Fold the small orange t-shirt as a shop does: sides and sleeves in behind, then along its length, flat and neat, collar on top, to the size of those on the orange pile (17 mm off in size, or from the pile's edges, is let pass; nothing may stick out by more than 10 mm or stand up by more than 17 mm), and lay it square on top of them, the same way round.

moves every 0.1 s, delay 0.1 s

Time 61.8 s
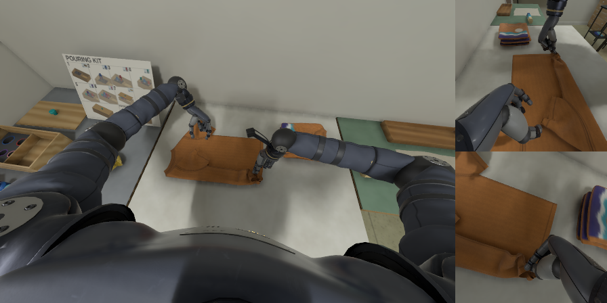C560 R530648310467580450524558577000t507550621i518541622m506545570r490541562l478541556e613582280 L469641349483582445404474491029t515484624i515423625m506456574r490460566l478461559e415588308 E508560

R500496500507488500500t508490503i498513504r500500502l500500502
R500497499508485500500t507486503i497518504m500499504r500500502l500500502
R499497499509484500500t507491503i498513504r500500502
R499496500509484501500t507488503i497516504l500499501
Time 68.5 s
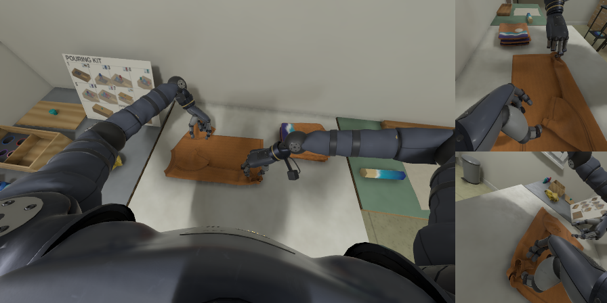C560 R528647307499600492400500506028t516526624i523569625m506569624r490540565l479539559e617562285 L469641349483582445404474491029t515484624i515423625m506456574r490460566l478461559e415588308 E508560

R500508500
R501508499500500501500t500499500
R500508500
R500508500
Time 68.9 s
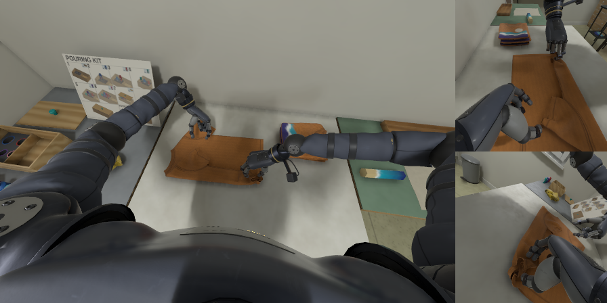C560 R528650307498600492400499506035t515522624i523571625m506572625r490540566l479539559e617564285 L469641349483582445404474491029t515484624i515423625m506456574r490460566l478461559e415588308 E508560

R500506500
R500503500
R500501500500500501500
hold
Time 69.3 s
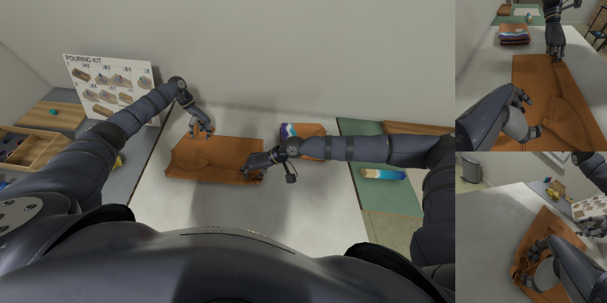C560 R528652307498600492400498506035t515522624i523571625m506572625r490540566l479539559e616566285 L469641349483582445404474491029t515484624i515423625m506456574r490460566l478461559e415588308 E508560

hold
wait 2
Rt500502500i500498500m500498500
R501500499t500504500
Rt501511498i500495499m500495499r500500497l500500498
